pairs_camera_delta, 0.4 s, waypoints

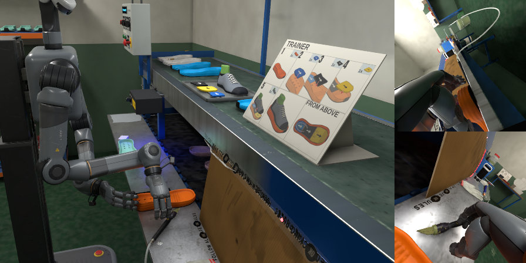R -129 295 1312, -1 95 32, 37 30 -88, 45, tips 17 16 124, 26 78 125, 6 77 125, -15 78 121. L -254 267 1395, 96 9 28, -25 -22 94, 96, tips 17 13 122, 29 -106 123, 6 -107 125, -18 -107 121. Base. Camera 751, 2 -94 -33

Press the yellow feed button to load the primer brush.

R: position x=+0 y=+1 z=+0 rotation rx=+0.1 ry=+0.0 rz=+0.1 grip=-1 thumb thumb_x=-1 thumb_y=+0 thumb_z=+0 index index_x=+0 index_y=+0 index_z=+0 middle middle_x=+0 middle_y=+0 middle_z=+0 ring ring_x=+0 ring_y=+0 ring_z=+0 | L: position x=+27 y=+0 z=+6 rotation rx=+0.0 ry=+0.0 rz=+0.1 | base forward=+0 left=+0 turn_left=+0.0
